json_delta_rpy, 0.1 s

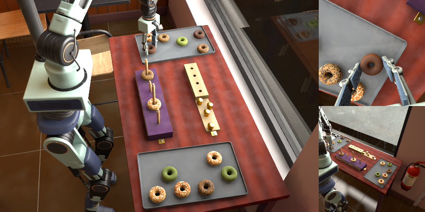R 347 399 28, -1 0 -100, -62 -78 1, 58. Base. Camera 359 -908 1113, 2 64 -76, 100 -4 -1

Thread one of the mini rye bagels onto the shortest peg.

{"arm": {"grip": 0.35}}
